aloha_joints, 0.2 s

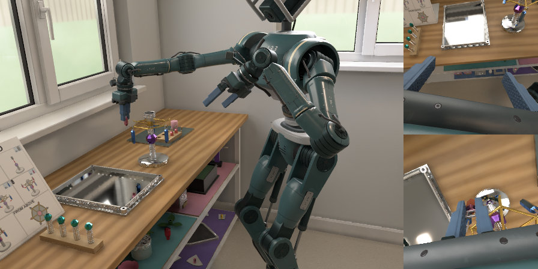R joints 80 26 -74 50 -112 91 70, 638 -274 211, 9 -10 -99, -74 -67 0, 15. L joints 28 52 -3 144 -109 91 -1, 388 194 356, 59 -43 -68, -76 -60 -27, 110. Torso joints 434. Base. Camera 792 1293 660, -29 -90 -33, -95 31 -3
[0.493, 0.908, -0.058, 2.510, -1.896, 1.583, -0.020, 1.00, 1.400, 0.453, -1.288, 0.865, -1.947, 1.580, 1.213, 0.14, 0.434, 0.000, 0.000, 0.000]

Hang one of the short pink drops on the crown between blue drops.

[0.495, 0.907, -0.061, 2.510, -1.897, 1.584, -0.019, 1.00, 1.380, 0.480, -1.290, 0.865, -1.948, 1.555, 1.191, 0.00, 0.434, 0.000, 0.000, 0.000]
